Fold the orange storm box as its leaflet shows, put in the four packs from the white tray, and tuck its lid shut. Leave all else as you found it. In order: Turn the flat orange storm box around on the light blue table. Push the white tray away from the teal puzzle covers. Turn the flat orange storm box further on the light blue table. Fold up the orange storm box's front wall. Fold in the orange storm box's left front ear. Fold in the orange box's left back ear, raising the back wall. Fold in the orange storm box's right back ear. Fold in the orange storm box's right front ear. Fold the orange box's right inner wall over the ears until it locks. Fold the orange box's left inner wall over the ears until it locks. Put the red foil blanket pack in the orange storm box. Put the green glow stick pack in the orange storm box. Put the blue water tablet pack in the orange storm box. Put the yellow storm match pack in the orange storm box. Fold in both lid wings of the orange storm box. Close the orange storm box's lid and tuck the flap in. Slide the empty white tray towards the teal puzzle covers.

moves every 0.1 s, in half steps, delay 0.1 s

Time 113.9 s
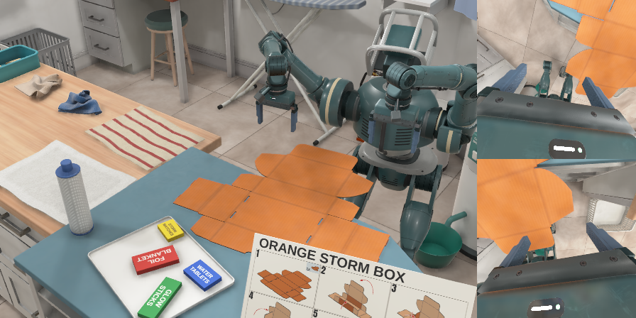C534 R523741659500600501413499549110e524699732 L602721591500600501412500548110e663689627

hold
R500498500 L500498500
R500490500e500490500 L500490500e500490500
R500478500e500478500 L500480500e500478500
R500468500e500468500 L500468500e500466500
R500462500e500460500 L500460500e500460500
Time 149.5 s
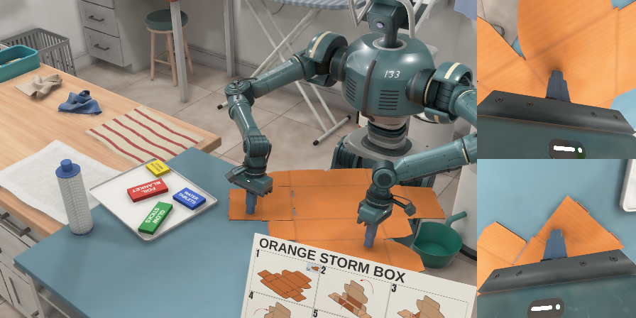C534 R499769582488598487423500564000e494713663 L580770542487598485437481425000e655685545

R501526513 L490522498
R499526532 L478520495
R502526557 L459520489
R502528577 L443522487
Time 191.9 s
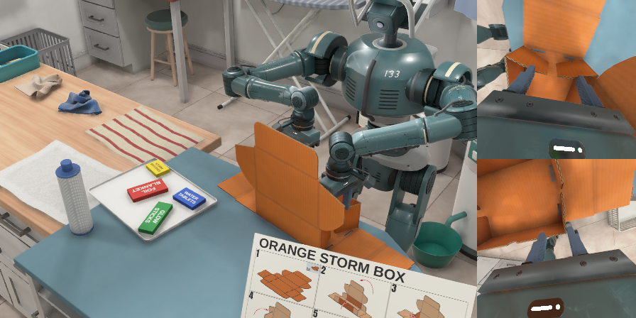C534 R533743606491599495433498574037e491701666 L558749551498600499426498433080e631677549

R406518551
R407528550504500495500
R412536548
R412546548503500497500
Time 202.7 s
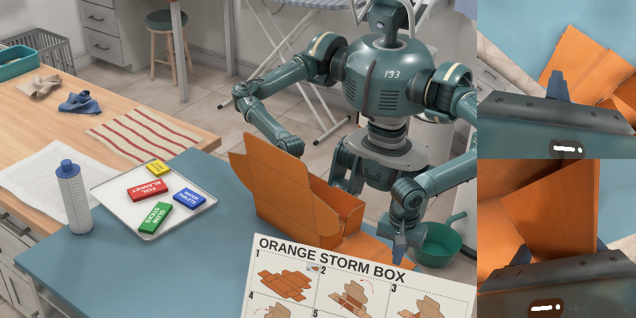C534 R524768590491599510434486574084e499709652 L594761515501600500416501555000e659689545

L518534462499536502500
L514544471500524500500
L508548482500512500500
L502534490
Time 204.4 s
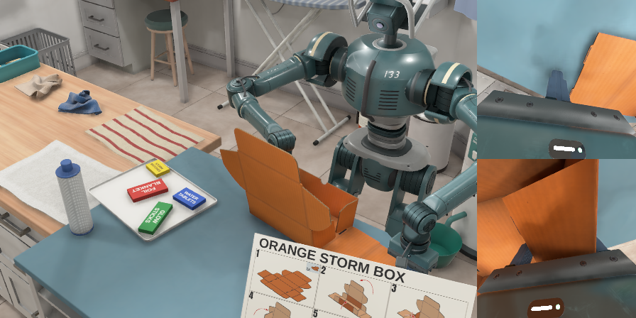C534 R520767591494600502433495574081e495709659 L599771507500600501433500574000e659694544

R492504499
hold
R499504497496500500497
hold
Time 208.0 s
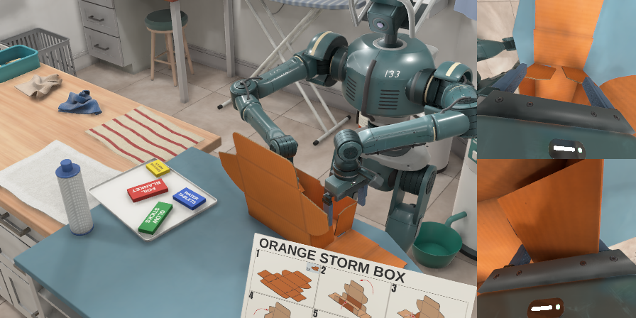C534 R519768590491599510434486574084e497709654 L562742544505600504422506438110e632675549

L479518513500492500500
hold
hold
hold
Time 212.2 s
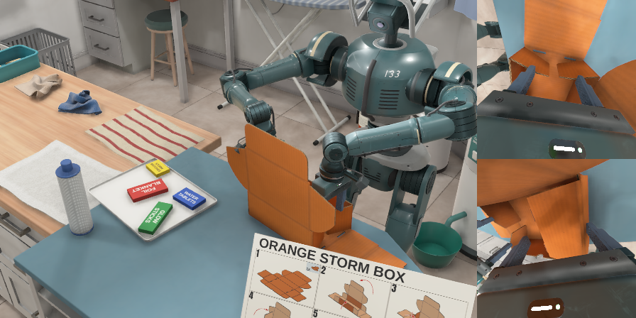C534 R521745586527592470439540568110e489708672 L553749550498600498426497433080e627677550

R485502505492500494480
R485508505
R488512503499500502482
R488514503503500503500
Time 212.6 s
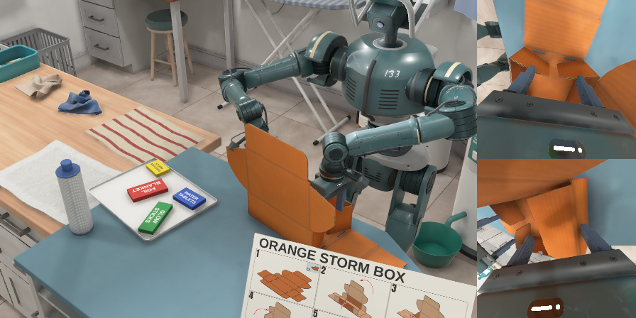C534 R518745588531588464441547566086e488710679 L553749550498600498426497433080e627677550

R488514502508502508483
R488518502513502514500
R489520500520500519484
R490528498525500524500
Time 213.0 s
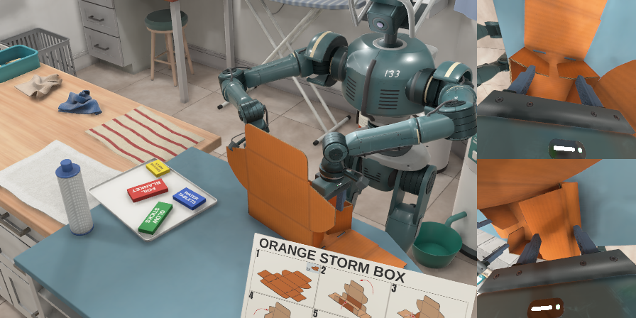C534 R516747590523592470438538569060e488709679 L553749550498600498426497433080e627677550

R491536496525500524488
R493542497525500524500
R495552496523500523492
R495552496523500523500
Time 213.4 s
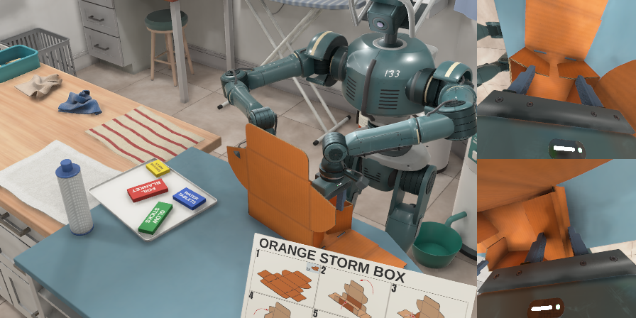C534 R515753591506599487434514574041e490707670 L553749550499600499426498433080e627677550

R498558495521500518495
R494554498519500517500
R496552500516500513500
R496540500507500505500
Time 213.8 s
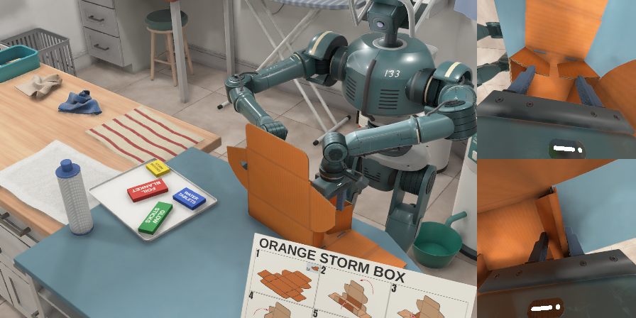C534 R513761591492600502433493574034e493707661 L553749550499600499426498433080e627677550

R498528499498500495490
R498520499491500490466
R500516496489500489500
hold
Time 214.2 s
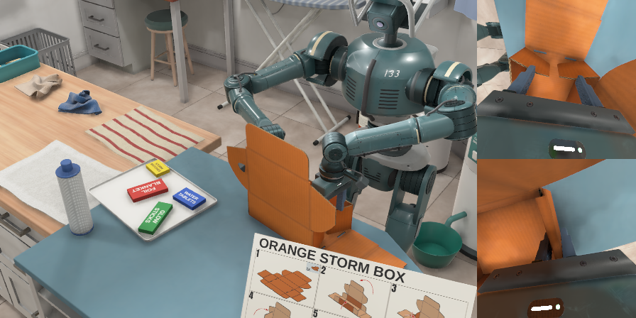C534 R512763593495600499433497575013e493708663 L553749550499600499426498433080e627677550

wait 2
R503528493501500498497
R500538496502500501500
R500552496504500502500
R500564496506500502500
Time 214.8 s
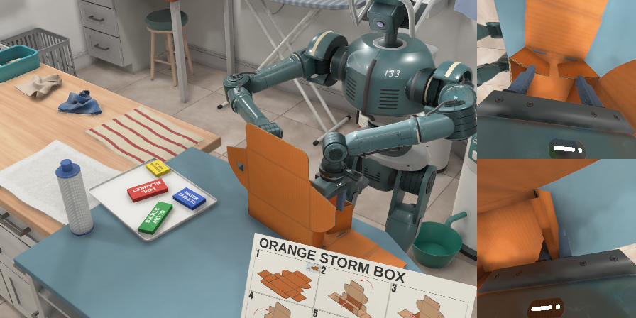C534 R512763593496600498433499575009e492709665 L553749550499600499426498433080e627677550

R500568496506500502507
hold
R501548498506500502507
hold
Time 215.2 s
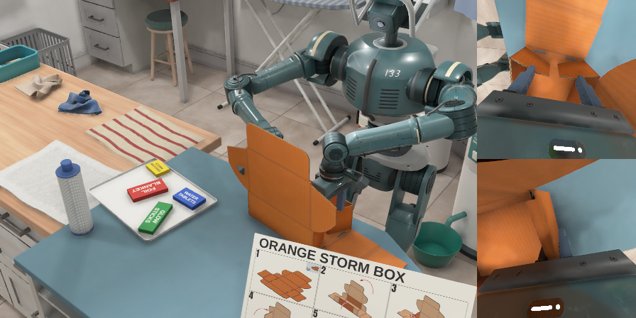C534 R512767593495600497433499574010e492710665 L553749550499600499426498433080e626678550

hold
R501542498507500503509
R499546497509500504500
R499544497
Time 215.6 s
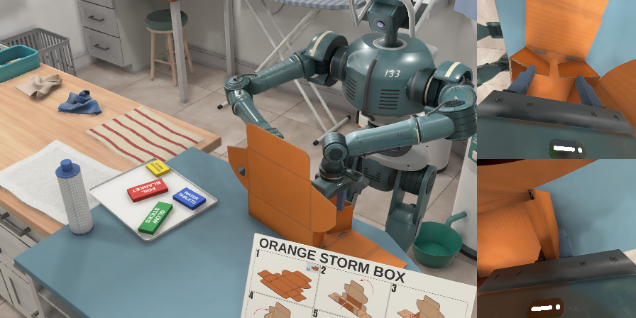C534 R512768593495600498433498574010e492710665 L553749550499600499426498433080e627678550

R499542497507500503509
R499542497
hold
hold
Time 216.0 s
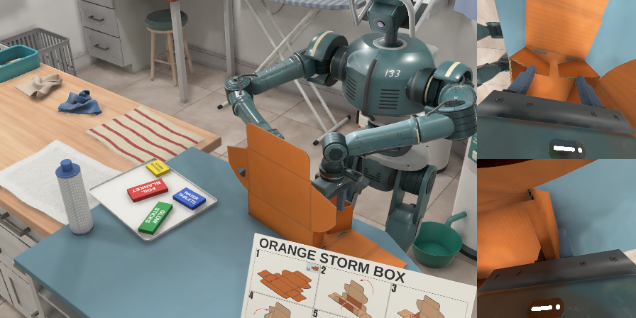C534 R512768593494600499433497574011e493710664 L554749550499600499426498433080e626678550

R496542500508500506521
R492544503512500507500
R488546508516502513500
R485548509519502517500
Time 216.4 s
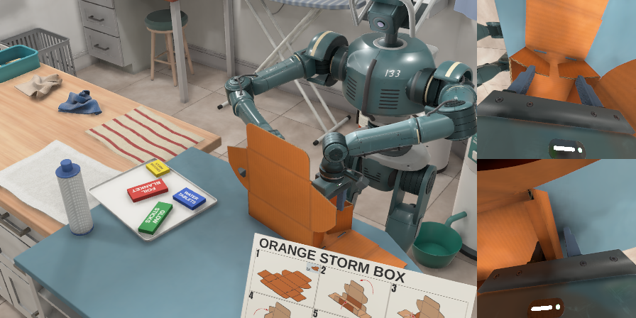C534 R511768594492600502433493574032e493710663 L554749550499600499426498433080e626678550

R486550507518500514500
R490552504513500510500
hold
hold
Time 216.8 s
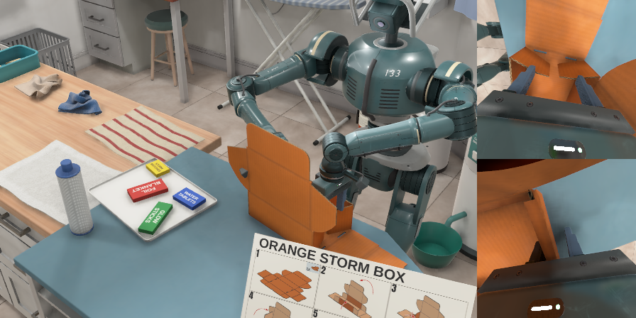C534 R510768595486599508434484573032e494709660 L554749550499600499426498433080e626678550

R501540494497502497508
R506526485488502488500
R507510483489502489500
R506496485494502493500
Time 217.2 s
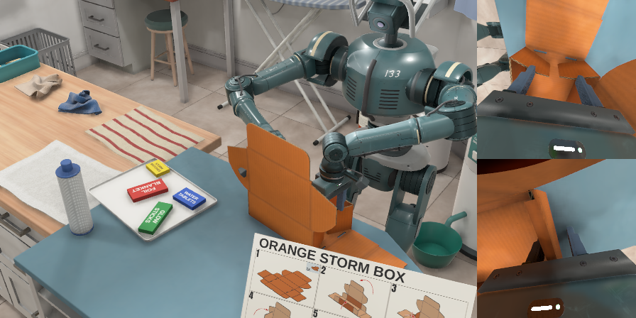C534 R511768594493600502433494574040e493710663 L554749550499600499426499433080e627678550

R503496488
R499498493
R497502497500500500500
hold
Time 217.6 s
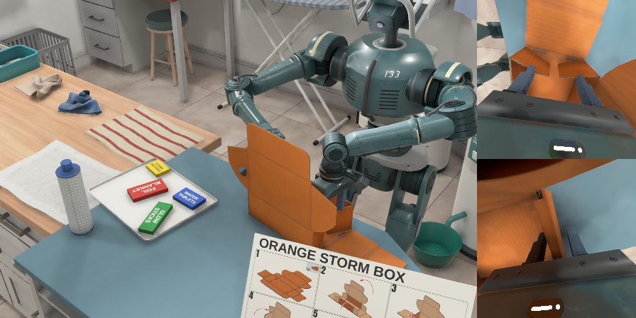C534 R512767592494600500433496574040e493710663 L554749550499600499426499433080e627677550

R498504495500500500500
L502526494
L501516494
R497504497 L501506494
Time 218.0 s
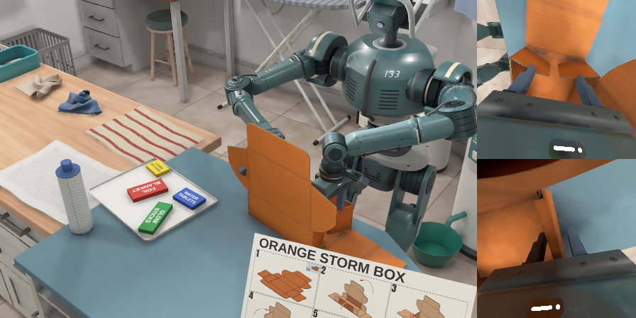C534 R512767592494600500433496574040e493710663 L553749550499600499426499433080e627677550

L502498496
L505488498e501488503
L507480499
L504484500
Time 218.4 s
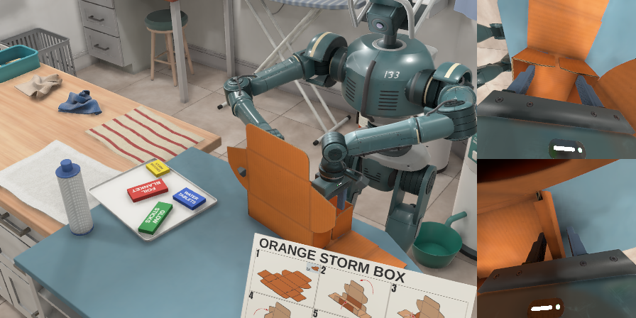C534 R512767592494600500433496574040e493710663 L554747549501600500426501433081e627676550

hold
R500504500
hold
L502502501
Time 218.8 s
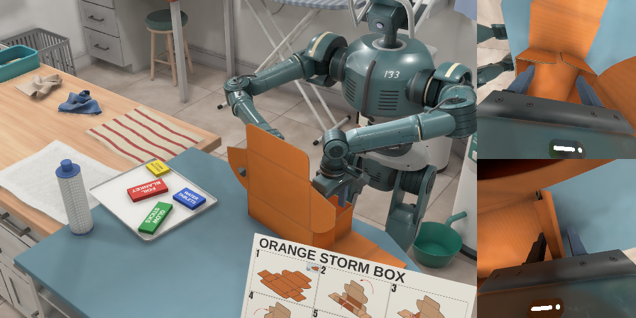C534 R512767592494600500433496574040e493710663 L554746549501600500426501433081e627675551

hold
R497504501502500501500 L511502494500508500460
R493506506507500505500 L529500482500524500460
R492516508509500508500 L541500474500534500460
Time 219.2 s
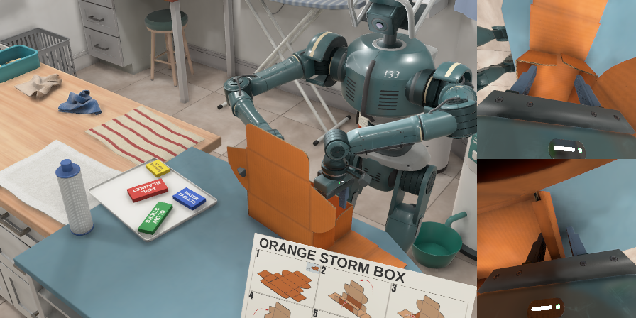C534 R511767592494600501433495574040e493710663 L556746548501600500423501436070e628675550

R493530506509500508500 L547500470500538500460
R495536507507500505500 L545504471500540500460
R496536505 L540508467500540500460
L537512464500538500461
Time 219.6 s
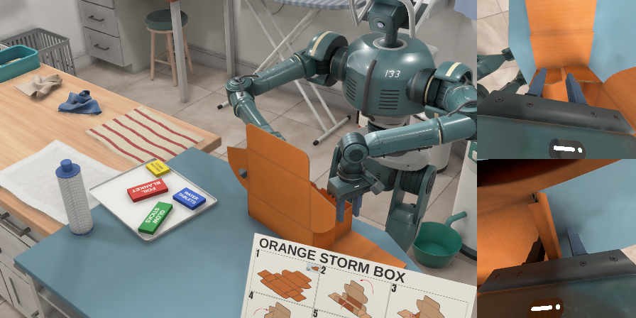C534 R510768593490599505434489574040e494709661 L566746543500600500408500460034e638676548

R496534505503500503500 L535514463500538500500
L531516463501538498500
L529520462501540498500e528510497
L526522459500538500500e523510497
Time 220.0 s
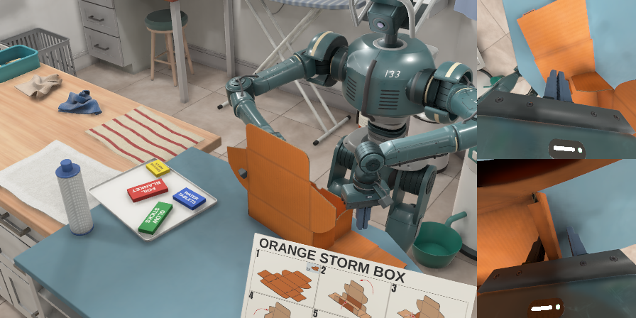C534 R510768593489599506434489574040e494709661 L574748535500600500401500487000e645679546

L525524456500538500500
L523526456500538500500
L522528457500538500500
L522528457500540500500
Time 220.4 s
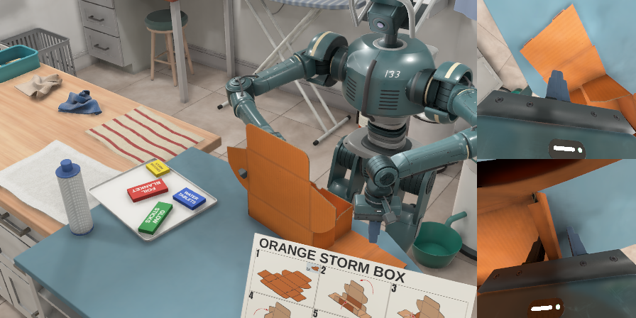C534 R510768593489599506434489574040e494709661 L580753527500600500401500515000e650682545

L522528457501540498500
L523528456498540499500
L523528456498538499500
L522528457500538500500
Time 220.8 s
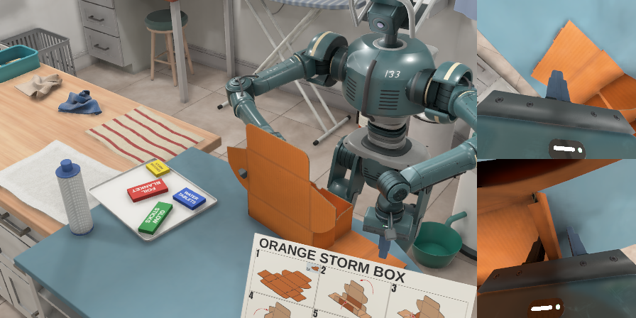C534 R510768593489599506434489574040e494709661 L585759519500600500410500543000e653686545

L522528457500540500500
L522528459500540500500
L521530461500538500500
L516538468500530500500
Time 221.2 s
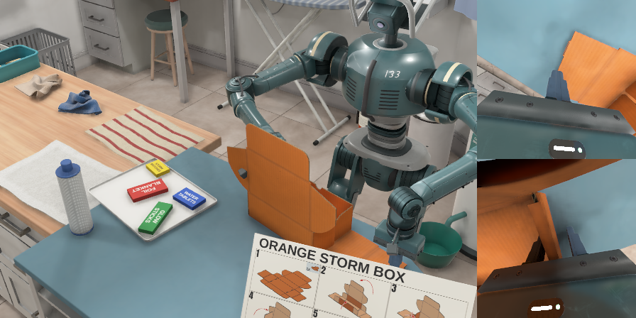C534 R510768593489599506434489574040e494709661 L591764510500600500425500566000e654690544

L509548478498518499500
L504542486e492512499
L501522494
hold
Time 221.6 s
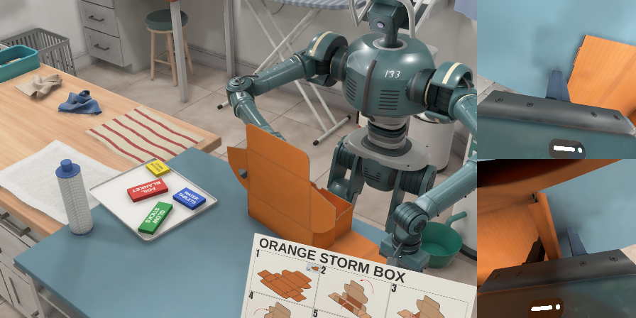C534 R510768593489599506434489574040e494709661 L593771507500600500433500574000e654694544

hold
L483506514
L470504531
L470498531
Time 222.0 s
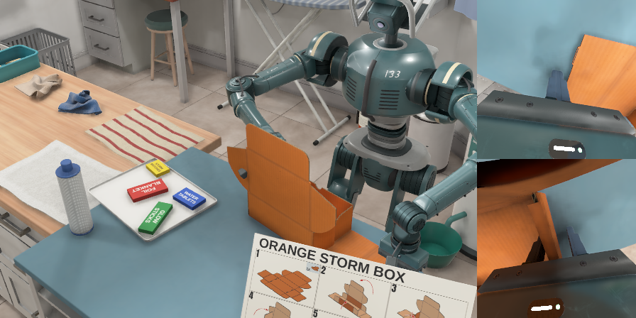C534 R510768593489599506434488574040e494709661 L592771508500600499433501574000e654694544

L484490513502500501500
L485476509508500506500
L482464512517502512500
L477456518523502518500
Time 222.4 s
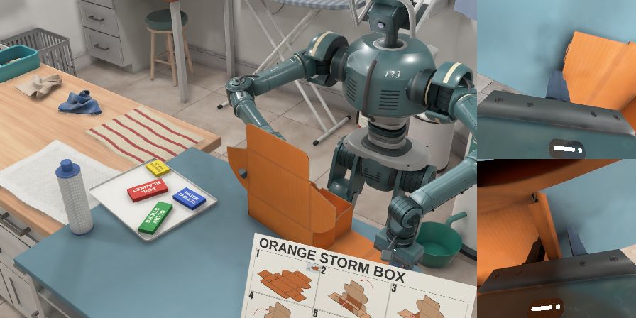C534 R510768593489599506434489574040e494709661 L590768510499600501433498574000e653693544

L472452525528500525500
L463454536531500529500
L455462544531500529512
L450478551532502527500
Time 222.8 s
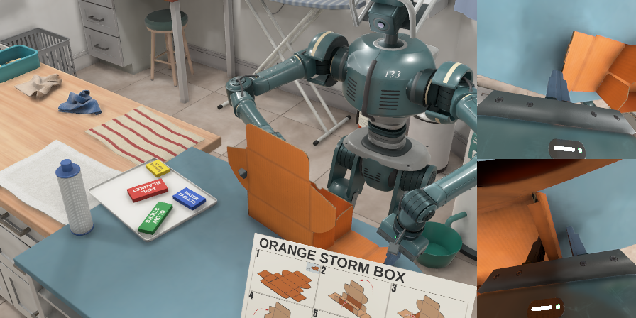C534 R510768593489599506434489574040e494709661 L586757515482596520435473571000e657692544

Re503512497 L455496544528500525524e503534499
L467526532519500517500e500542500
L476554520e492540499
Re501510503 L480564516499500497500
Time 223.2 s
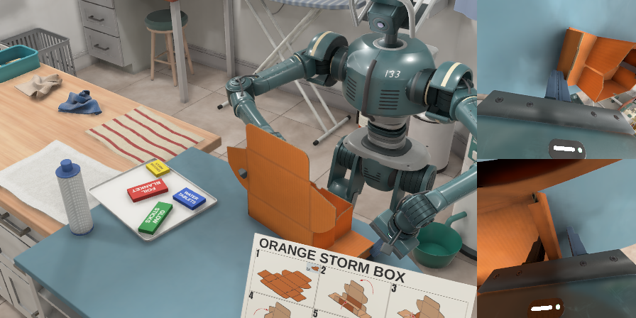C534 R510768593489599506434488574040e494709661 L579758522468588534441453566004e658698544

L484570513493500491500e485522500
L493532501
hold
L496508498
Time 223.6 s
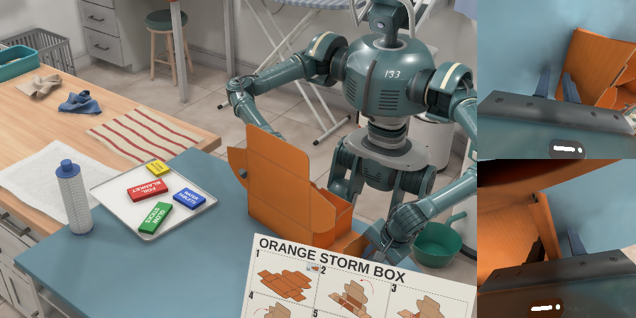C534 R510768593489599506434489574040e494709661 L577767525471590532439457567024e655702544

hold
L494506499
L490494504
L483480510
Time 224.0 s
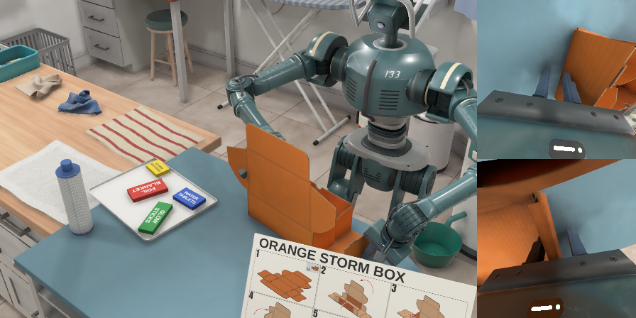C534 R510768593489599506434489574040e494709661 L577767525471590532439457567024e656702544

L478460517
L471446522
L462440534
L453442543
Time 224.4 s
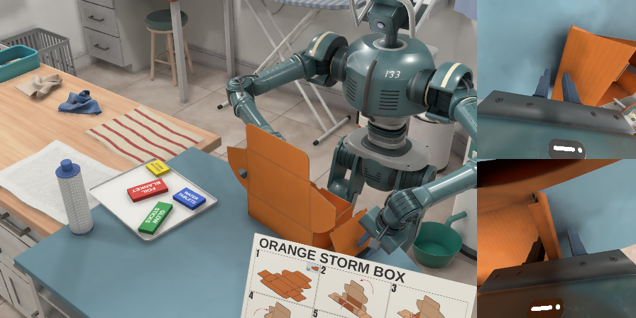C534 R510768593489599506434489574040e494709661 L573758529472590532439457567024e655699544

L444452555
L439466561
L435486566e461482501
L436502564499500497500
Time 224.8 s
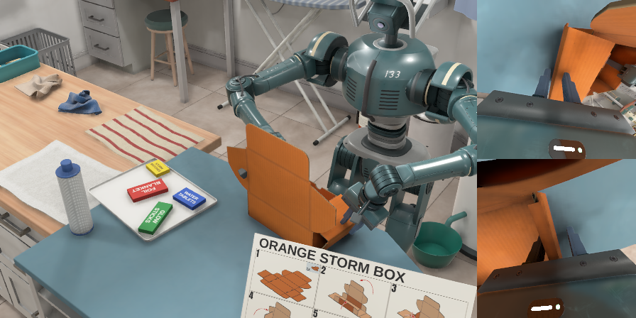C534 R510768593489599506434489574040e494709661 L563749540471590532439457567024e651695544

L454518541491500492500
L476530516482500486500
L490538498479498482500
L492542494479498482500
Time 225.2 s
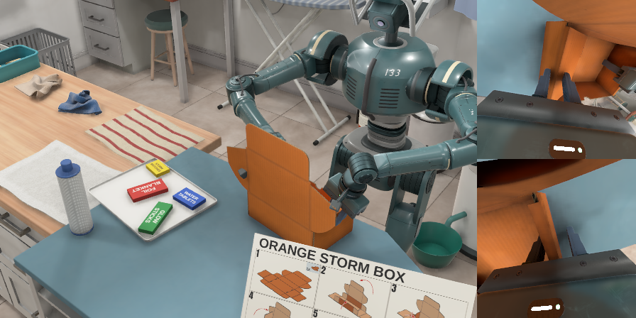C534 R510768593489599506434489574040e494708661 L555751548477594524437466570024e642692544

L492544494479500482500
L491542496479500482508
L488544497477498484500
L487542499478498484500
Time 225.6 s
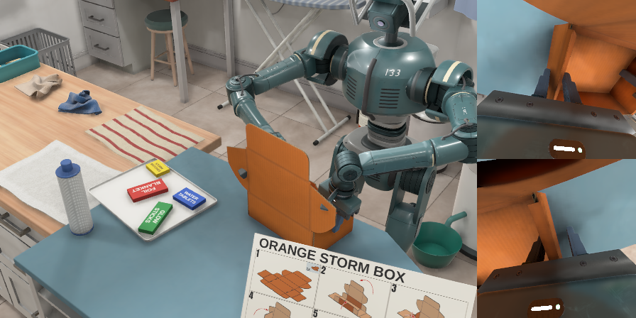C534 R510768593489599506434489574040e494708661 L554758548488599510434485574030e635690546

L491534496478500484500
L493532495478500484500
L497532492482500486500
L500528489488500488500
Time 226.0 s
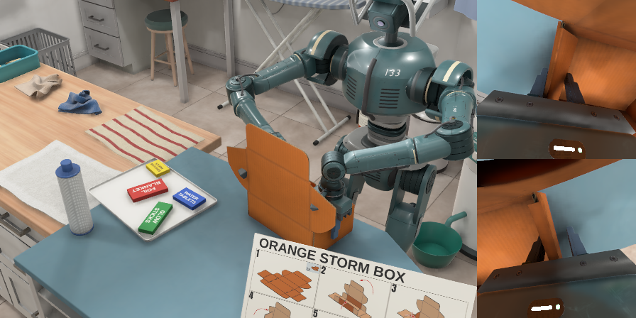C534 R510768593489599506434489574040e494708661 L553763548500600494433504574034e626690548

L500528489495500496500
L499522491503500503490
L501518492509500508490
L503510488509500508467
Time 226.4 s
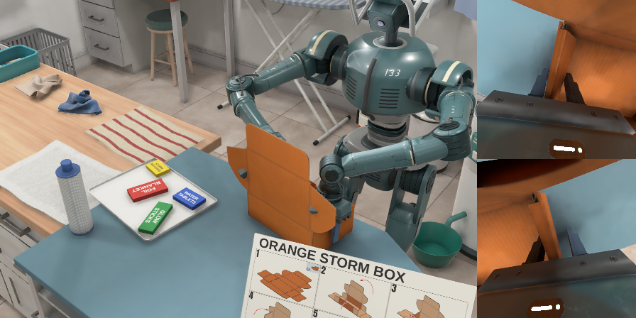C534 R510768593490599506434489574040e494708661 L554766547500600493433505574030e625690548

L502506490507500505500
hold
hold
hold
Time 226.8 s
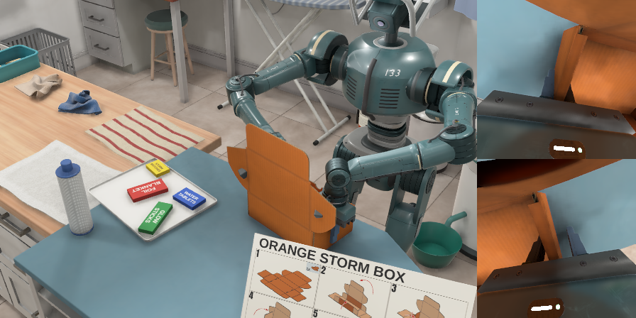C534 R510768593489599506434489574040e494708661 L555766546497600497433500574009e628692547

hold
hold
hold
L496504498502500501509
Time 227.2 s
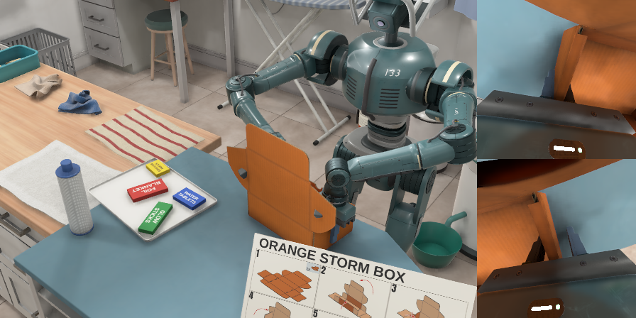C534 R510768593490599506434489574040e494708661 L555766546497600496433501574009e628692547

L498506499
L499510497501500498509
R499532502502500501500 L499514497499500497500
R503516497495500496500 L499522497496500494500
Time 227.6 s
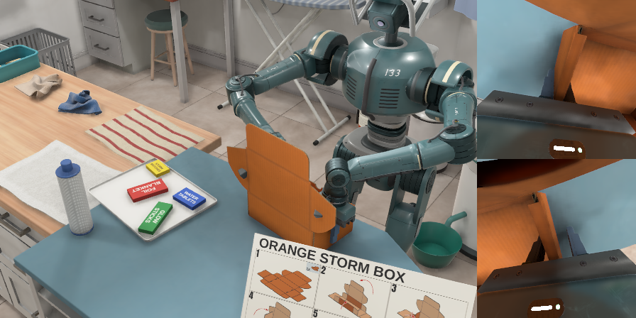C534 R510768593489599506434489574040e494708661 L555766546497600496433501574010e628692547

R508494492490500493500 L499532497494500493500
R506460496 L501540498
R504422502496500498500 L503540499496500494509
R501402503 L503544499
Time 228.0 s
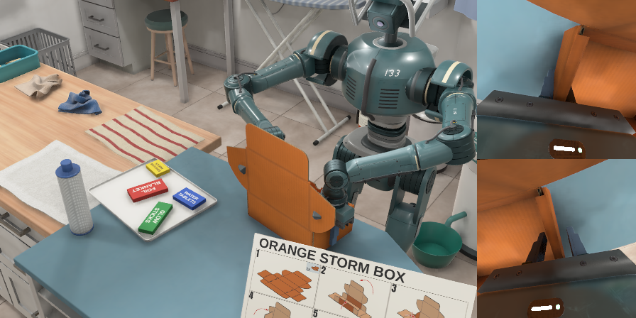C534 R512762593493600501433494574040e493708663 L554768545498600495433503574011e627692547

R499404508500500500530 L503544499497500497509
R492426523499502502500
R484452543498502504500
R471480568495504507500
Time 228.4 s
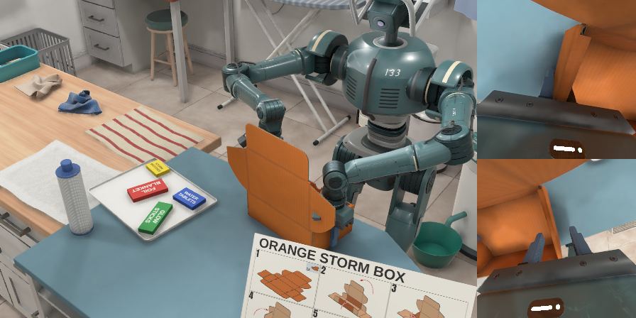C534 R512744597492600500434495575054e491699665 L555769545499600494433504574012e626693548

R458498584494506508500 L501540498497500497520
R441510588494506508500 L503542493493500495500
R430514583494506508500 L505542487490500493500
R422518580492508508500 L510544482486500487500
